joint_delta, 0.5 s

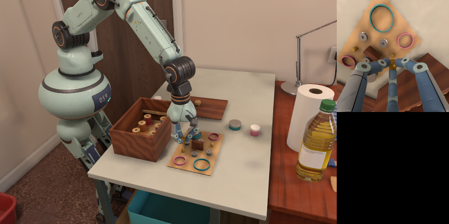R joints 22 51 76 4 48 143, 554 -234 870, 0 1 -100, -98 -22 -1, 13, tips 0 -14 146, 11 7 146, -14 8 146. Torso joints 303. Base. Camera 794 -931 1426, -33 79 -52, 94 34 -7

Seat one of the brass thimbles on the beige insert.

R499521503497472503487t500508496i490494495m510494495 B500500500
